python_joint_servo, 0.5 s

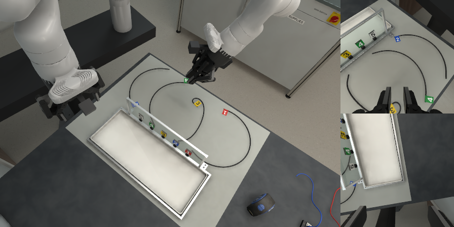R joints 8 34 -33 68 18 82 142, 533 -105 226, 0 0 -100, 0 -100 0, 85. L joints -19 60 -51 47 14 97 107, 612 238 158, -29 -41 -87, -83 56 1, 19. Camera 871 -153 711, -32 38 -87, 67 74 8
right.servo_j([0.141, 0.596, -0.568, 1.192, 0.311, 1.434, 2.472])
right.gripper.move(0.085)
left.servo_j([-0.331, 1.048, -0.891, 0.822, 0.245, 1.685, 1.874])
left.gripper.move(0.019)

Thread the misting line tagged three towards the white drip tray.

right.servo_j([0.140, 0.597, -0.568, 1.191, 0.310, 1.435, 2.472])
left.servo_j([-0.322, 1.275, -0.887, 0.687, 0.071, 1.420, 1.647])
